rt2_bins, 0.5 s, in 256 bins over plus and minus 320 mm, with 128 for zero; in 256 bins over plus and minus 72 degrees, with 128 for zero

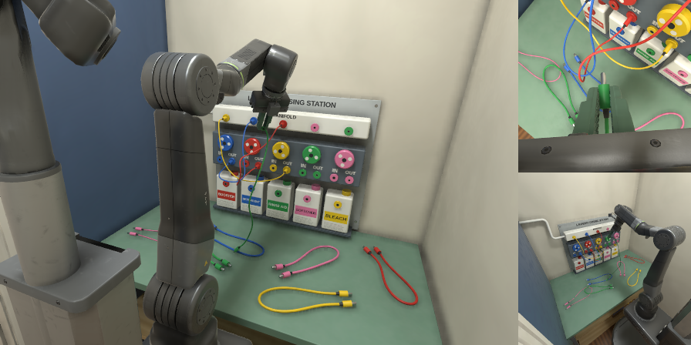R 547 5 480, 39 34 -85, 66 -76 0, 11. Base. Camera -345 -300 663, 89 31 -35, 34 -94 4

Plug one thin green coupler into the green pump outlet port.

0 147 93 94 131 125 99 255 128 128 128
